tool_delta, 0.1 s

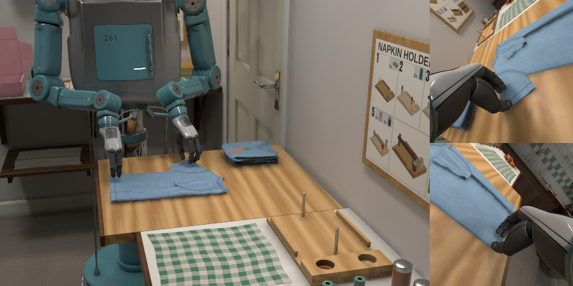R -311 658 1614, 0 100 0, 18 0 -98, 21, tips 15 28 124, 21 65 126, 4 65 125. L -96 658 1727, 0 100 0, -67 0 74, 29, tips 15 -25 125, 21 -69 126, 4 -69 126. Base. Camera 684, 0 33 94, 100 1 0

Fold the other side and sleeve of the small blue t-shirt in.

R500500505500500500499t500500500i500500500m500500500 L500500505500500500500t500500500i500500500m500500500 B500500500
